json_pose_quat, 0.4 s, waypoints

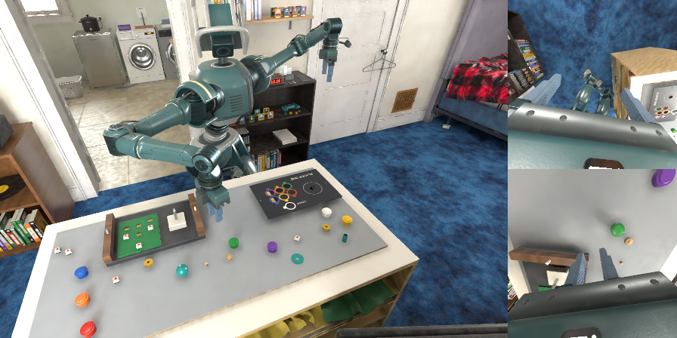R 335 -496 969, 0 0 -100, 95 -30 0, 27. L 370 347 1172, 0 0 -100, 50 -86 0, 110. Base. Camera 761 -941 1573, -43 69 -58, 85 52 -2
{"right": {"position": [0.335, -0.496, 0.969], "rotation": [0.003, -0.807, -0.591, 0.000], "gripper": 0.027}, "left": {"position": [0.370, 0.347, 1.172], "rotation": [0.002, 0.966, 0.260, 0.001], "gripper": 0.110}, "base": [0.000, 0.000, 0.000]}

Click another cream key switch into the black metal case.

{"right": {"position": [0.470, -0.429, 0.938], "rotation": [0.003, -0.735, -0.678, -0.002]}}
